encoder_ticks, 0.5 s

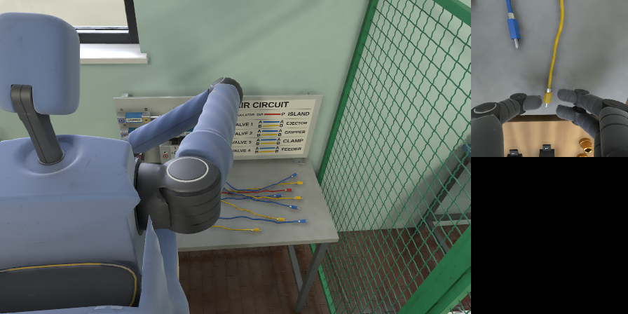R joints 82 17 -123 103 -49 -15 -2, 597 44 35, 0 14 -99, -100 8 1, 23, tips 0 -24 158, 15 22 160, -15 22 160. Torso joints 915. Base. Camera -428 -253 1289, 73 -11 -68, -11 -99 5
2976,2236,653,3225,1486,1879,2020,23,0,-24,158,15,22,160,-15,22,160,915,0,0,2048

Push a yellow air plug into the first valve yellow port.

2946,2233,647,3192,1509,1867,1995,23,0,-24,159,15,22,160,-15,22,160,915,0,0,2048
